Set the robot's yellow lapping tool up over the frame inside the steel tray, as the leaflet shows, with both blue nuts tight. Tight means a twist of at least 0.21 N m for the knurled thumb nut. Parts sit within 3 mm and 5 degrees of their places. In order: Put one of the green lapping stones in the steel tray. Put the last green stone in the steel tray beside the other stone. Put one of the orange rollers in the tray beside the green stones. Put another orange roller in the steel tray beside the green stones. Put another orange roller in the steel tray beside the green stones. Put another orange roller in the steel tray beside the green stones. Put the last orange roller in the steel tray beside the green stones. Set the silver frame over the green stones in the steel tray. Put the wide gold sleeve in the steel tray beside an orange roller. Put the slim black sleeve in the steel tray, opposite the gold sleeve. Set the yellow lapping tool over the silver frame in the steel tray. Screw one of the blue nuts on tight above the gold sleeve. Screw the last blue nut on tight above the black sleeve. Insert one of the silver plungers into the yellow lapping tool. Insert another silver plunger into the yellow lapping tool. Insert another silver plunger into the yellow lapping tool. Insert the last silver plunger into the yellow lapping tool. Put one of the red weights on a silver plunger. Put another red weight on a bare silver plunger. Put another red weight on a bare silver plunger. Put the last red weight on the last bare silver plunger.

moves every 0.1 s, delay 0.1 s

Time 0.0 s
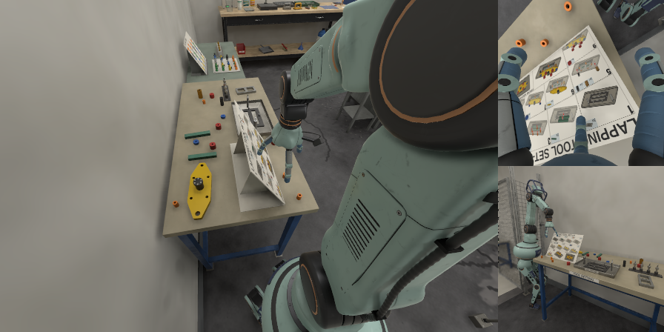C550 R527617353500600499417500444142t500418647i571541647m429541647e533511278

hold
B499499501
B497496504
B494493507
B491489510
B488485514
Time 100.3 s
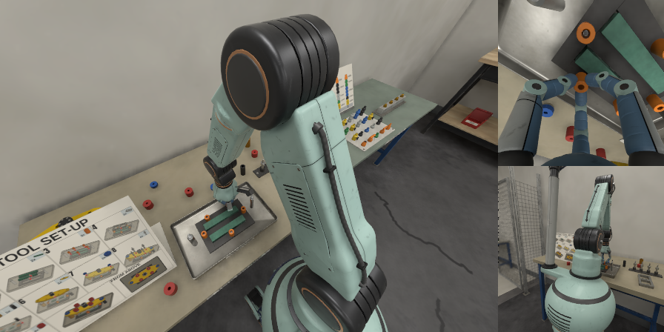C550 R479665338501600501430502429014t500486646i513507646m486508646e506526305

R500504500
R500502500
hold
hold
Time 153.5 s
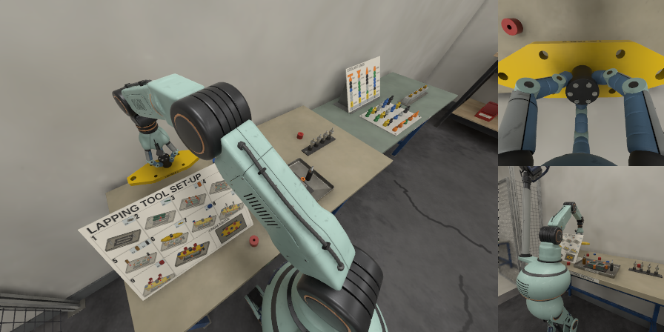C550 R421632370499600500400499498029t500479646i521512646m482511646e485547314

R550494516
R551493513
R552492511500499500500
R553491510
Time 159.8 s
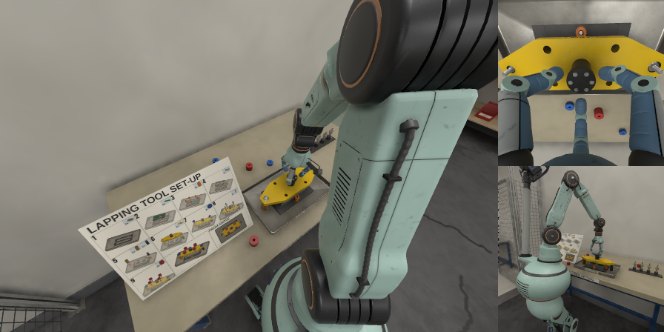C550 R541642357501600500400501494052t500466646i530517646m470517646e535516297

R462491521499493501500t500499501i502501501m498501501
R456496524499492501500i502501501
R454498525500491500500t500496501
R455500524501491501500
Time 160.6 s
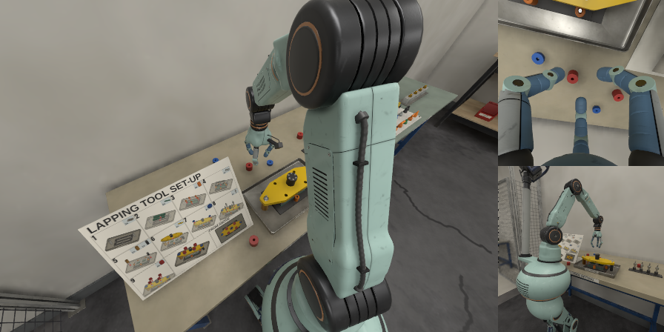C550 R508636375501600499404501472050t500467647i528516646m472516646e524522308

R455500524501490501500
R455500524500490501500
R455501525500490501500
R455503525501490501500
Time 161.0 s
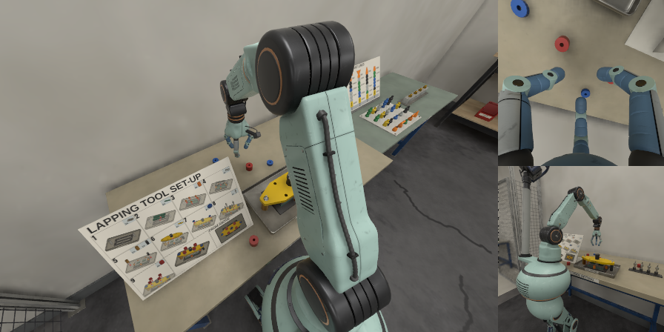C550 R486636387501600499410500456050t500467647i528516646m471516646e515531317

R456506524501490501500
R459514522500490501500
R464524520500491501500
R472534515501492501500
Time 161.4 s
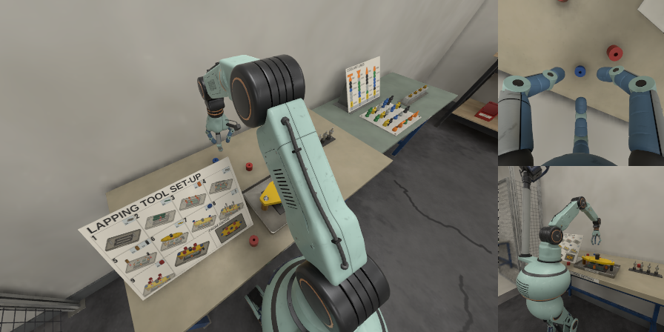C550 R467639398500600499418500442050t500467647i528516646m471516646e505544327

R482538510501492501500
R491537506501493501500
R496535503501495501500
R499529500501496500500
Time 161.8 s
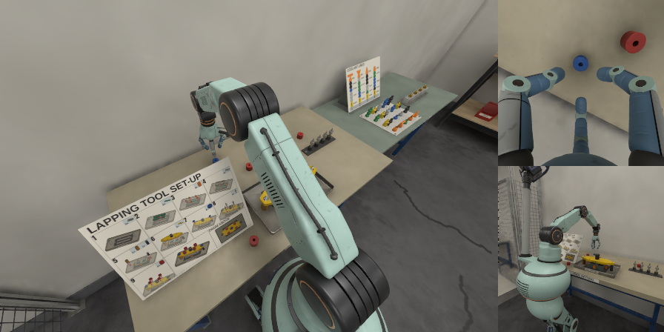C550 R458655403500600499426500433050t500467647i528516646m471517646e498558334

R500524500500497500500
R500513500
hold
hold
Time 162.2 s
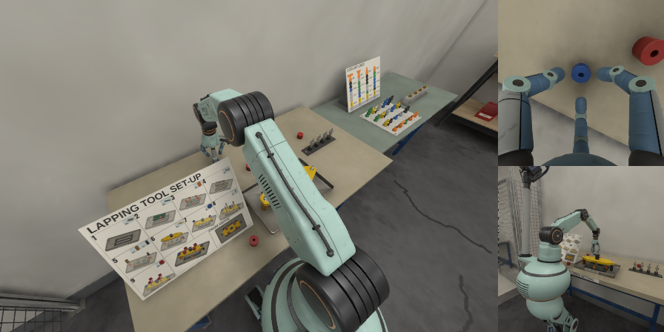C550 R457665403500600499429499430050t500467647i528516646m471517646e497563336

R501508499501499500500t500503500i497499500m503498500
R501517499t500508498i490495497m509495497
R500518500t500503500i497499500m503498500
R500513501t500510497i488493496m512493496
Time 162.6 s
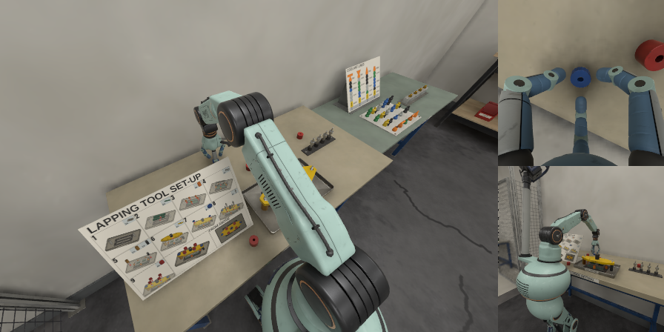C550 R458669403500600500430500429044t500470646i526515646m474515646e496564337

R500508500t500498501i503501502m498501502
hold
hold
Rm497502501
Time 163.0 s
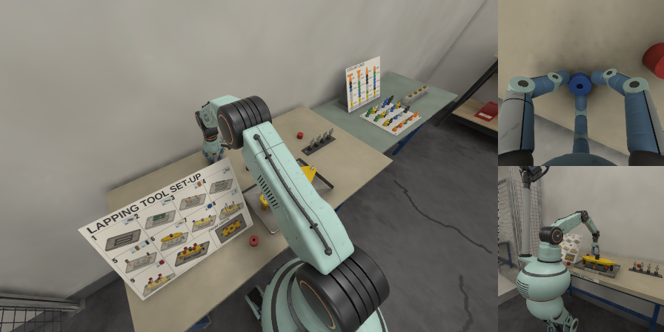C550 R458672403500600500430500429037t500473646i522513646m478513646e496566337

Rt500504500i495497500m504498500
Ri495497500
Rt500505500i495497500m505497500
Rt500505500i495497500m505497500
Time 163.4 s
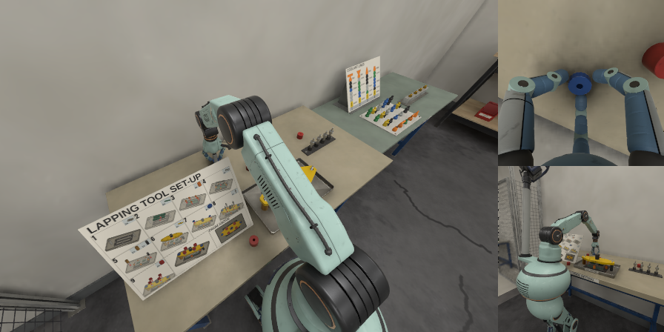C550 R458672403500600500430500429036t500474646i522512647m478513647e496566337

Rt500504500i495497500m505497500
Rt500505500i495497500m505497500
Rt500502499i496498498m504498498
Rt500508496i489494494m511494494
